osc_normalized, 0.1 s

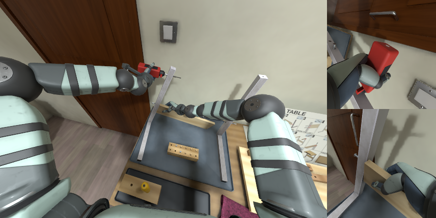R 605 49 162, -5 74 -68, 99 11 5, 9, tips 18 27 104, 16 49 105, 2 48 105, -11 48 100. L 663 109 429, 87 -34 35, -43 -20 88, 9, tips 17 -27 101, 18 -50 103, 4 -46 101, -10 -53 101. Base. Head 6 48. Camera 136 8 699, 66 6 -74, 10 -100 0

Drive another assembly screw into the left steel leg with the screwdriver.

[0.000, 0.000, 0.000, 0.000, 0.000, 0.000, 1.00, -0.006, -0.001, 0.007, 0.000, 0.000, 0.000, 0.000, 0.000, 0.000, 0.000, 0.000, 0.000, -0.005, 0.003, 0.001, 0.000, 0.000, 0.000, 1.00, 0.000, 0.000, 0.000, 0.000, 0.000, 0.000, 0.000, 0.000, 0.000, 0.000, 0.000, 0.000, 0.000, 0.000, 0.000, 0.000, 0.000]
